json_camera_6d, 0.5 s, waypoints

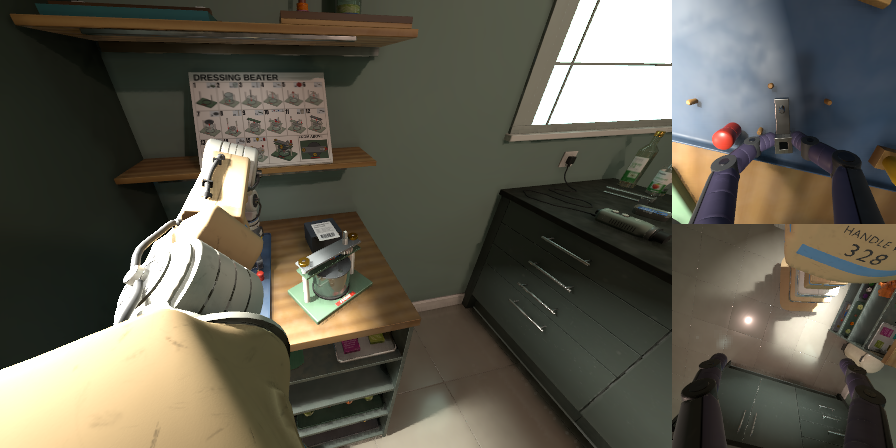R 309 200 -57, 0 86 52, -49 -45 75, 126, tips 0 -74 146, 0 74 147. L -265 132 830, 0 85 52, -50 -45 74, 14, tips 0 15 145, 0 -16 146. Base. Head 61 31. Camera 567, 0 -85 -52
{"right": {"position": [0.309, 0.200, -0.057], "rotation": [-0.873, 0.252, -0.418, -0.489, -0.452, 0.746], "gripper": 0.126, "thumb": [0.000, -0.074, 0.146], "index": [0.000, 0.074, 0.147]}, "left": {"position": [-0.265, 0.132, 0.830], "rotation": [-0.864, 0.266, -0.428, -0.504, -0.450, 0.738], "gripper": 0.014, "thumb": [0.000, 0.015, 0.145], "index": [0.000, -0.016, 0.146]}, "base": [0.000, 0.000, 0.000], "head": [1.060, 0.543]}

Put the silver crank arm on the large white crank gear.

{"right": {"position": [0.309, 0.200, -0.057], "rotation": [-0.873, 0.253, -0.418, -0.489, -0.452, 0.747], "gripper": 0.126, "thumb": [0.000, -0.074, 0.146], "index": [0.000, 0.074, 0.147]}, "left": {"position": [-0.259, 0.110, 0.815], "rotation": [-0.889, 0.241, -0.389, -0.458, -0.462, 0.760], "gripper": 0.000, "thumb": [0.000, -0.007, 0.134], "index": [0.000, 0.017, 0.128]}, "base": [0.000, 0.000, 0.000], "head": [1.060, 0.540]}
